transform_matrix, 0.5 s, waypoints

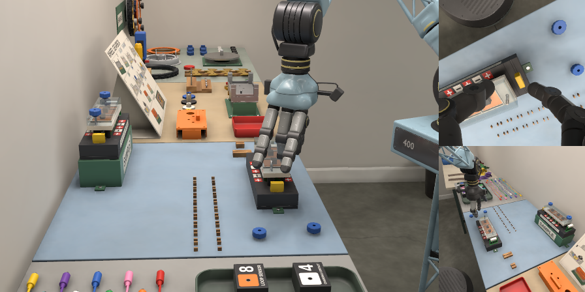R 463 -103 131, 1 1 -100, 75 67 2, 47, tips 0 -37 175, 30 125 157, 0 33 178, -30 122 159. Camera 1043 862 558, -37 -86 -35, -92 39 0
matrix: -0.665 0.747 0.011 0.463 0.747 0.665 0.011 -0.103 0.001 0.015 -1.000 0.131; gripper: 0.047; thumb: 0.000 -0.037 0.175; index: 0.030 0.125 0.157; middle: 0.000 0.033 0.178; ring: -0.030 0.122 0.159

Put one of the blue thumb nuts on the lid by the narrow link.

matrix: -0.999 0.050 0.002 0.471 0.050 0.999 0.005 -0.023 -0.002 0.005 -1.000 0.110; gripper: 0.039; thumb: 0.000 -0.034 0.176; index: 0.030 0.123 0.157; middle: 0.000 0.028 0.177; ring: -0.030 0.125 0.156
